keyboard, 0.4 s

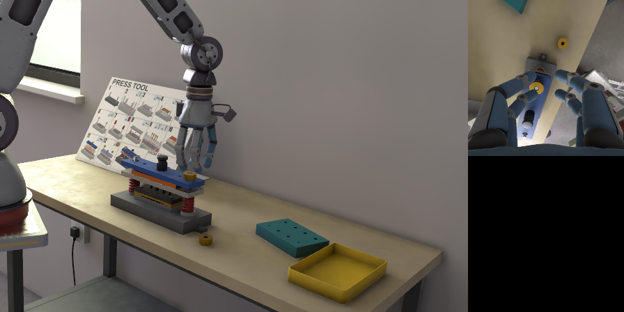R -62 343 1238, 1 100 0, -38 0 -92, 29, tips 18 -23 146, 18 23 146, -18 23 146, -18 -23 146. Camera 1308, 2 25 97, 100 -8 0

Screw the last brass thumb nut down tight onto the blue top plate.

> d23 f34 s43 q33
